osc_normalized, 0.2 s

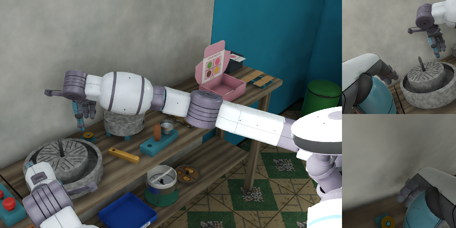R 1061 -140 893, 1 0 -100, 25 -97 0, 67, tips 21 14 153, 30 102 155, 6 102 155. L 902 295 971, 22 -37 -90, -79 47 -39, 119, tips 21 14 152, 30 -130 154, 6 -130 154. Base. Camera 359 891 1722, 27 -79 -55, -94 -34 2

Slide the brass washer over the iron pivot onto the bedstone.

[0.009, -0.050, -0.042, -0.007, 0.006, -0.085, -0.14, 0.000, 0.000, 0.000, 0.000, 0.000, 0.000, 0.000, 0.000, 0.000, 0.000, 0.000, 0.000, 0.000, 0.000, 0.000, -1.00, 0.000, 0.000, 0.000, 0.000, 0.000, 0.000, 0.000, 0.000, 0.000, 0.000, 0.000, 0.000]
